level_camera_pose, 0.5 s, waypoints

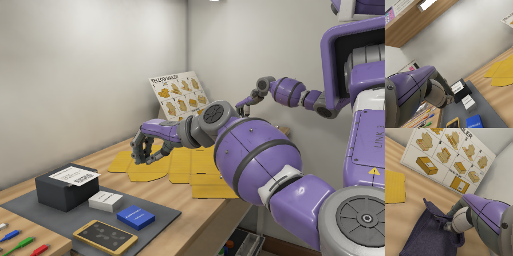R 242 381 1388, 0 100 0, -71 0 71, 1, tips 15 41 125, 21 58 126, 4 57 125, -13 49 121. L -102 259 639, -46 85 26, 74 53 -42, 0, tips 15 -41 123, 21 -51 125, 4 -49 125, -12 -51 122. Base. Camera 1214, 0 28 96, 100 0 0
R561595597500600500429500571001t500500500i500500500m500500500r500500500 L475565410454585526574553458000t500500500i500500500m500500500r500500500 B500500500

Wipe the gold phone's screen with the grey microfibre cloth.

R559570593500600500429500571000t506542476i499475487m501486493 Lt501496499i500503499m500500499r500499500
